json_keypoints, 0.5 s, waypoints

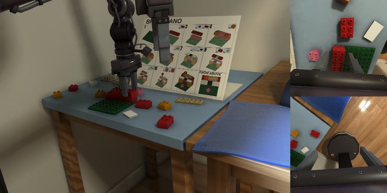R 373 44 1011, 0 0 -100, 0 -100 0, 110. L 285 395 807, 0 0 -100, -62 -78 0, 47. Base. Camera 314 -541 1129, 2 94 -35, 99 -6 -9
{"right": {"points": [372.9, 44.5, 1130.9, 372.7, 109.3, 1010.8, 372.7, -20.7, 1011.0]}, "left": {"points": [284.6, 394.4, 927.3, 264.1, 368.2, 807.2, 306.1, 420.8, 807.4]}, "base": [0.0, 0.0, 0.000]}

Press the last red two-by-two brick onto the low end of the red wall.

{"right": {"points": [372.8, 44.8, 1130.6, 372.7, 109.7, 1010.5, 372.7, -20.3, 1010.6]}, "left": {"points": [235.2, 439.0, 965.2, 213.3, 413.1, 845.2, 251.4, 468.6, 845.2]}}
